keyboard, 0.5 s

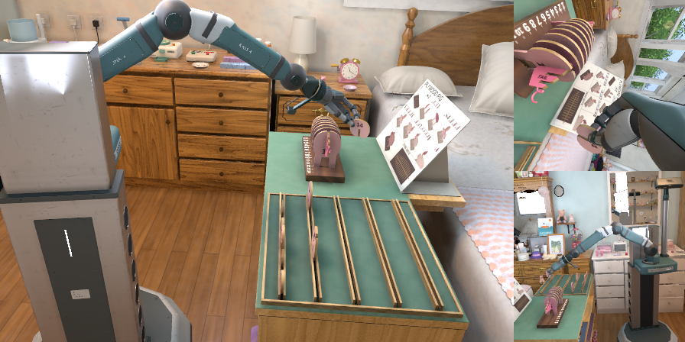R 305 471 1170, 67 62 -41, 53 -2 85, 0, tips 16 39 124, 21 55 125, 3 53 125. Base. Camera 706, 2 49 87, 100 -3 0

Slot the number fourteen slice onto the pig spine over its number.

> x1 B -147 -17 13.6
